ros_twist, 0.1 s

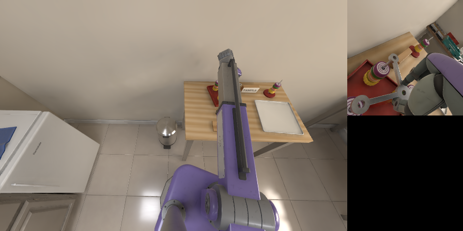R 815 67 170, -4 -4 -100, 54 -84 1, 5, tips 18 28 122, 17 64 123, 7 32 70, -8 28 64, -17 31 57. Base. Camera 21 196 810, 49 19 -85, 36 -93 0

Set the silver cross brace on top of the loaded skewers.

twist: {linear: {x: -0.002, y: 0.000, z: -0.024}, angular: {x: 0.00, y: 0.00, z: 0.00}}
gripper: {position: 0.000}
thumb: {thumb_x: 0.000, thumb_y: 0.000, thumb_z: 0.000}
index: {index_x: 0.000, index_y: 0.000, index_z: 0.000}
middle: {middle_x: 0.000, middle_y: 0.000, middle_z: 0.000}
ring: {ring_x: 0.000, ring_y: 0.000, ring_z: 0.000}
little: {little_x: 0.000, little_y: 0.000, little_z: 0.000}
cmd_vel: {linear: {x: 0.000, y: 0.000}, angular: {z: 0.00}}
